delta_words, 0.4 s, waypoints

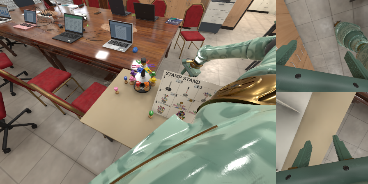R 326 509 515, -26 96 6, -22 -12 97, 48. L -476 109 -276, 0 100 0, 80 0 60, 110. Base. Head -37 53. Camera 1422, 0 79 61, 100 0 0

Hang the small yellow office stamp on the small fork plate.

R right 153 down 19 near 48 ccw 20 tipright 14 L right 0 B500500500
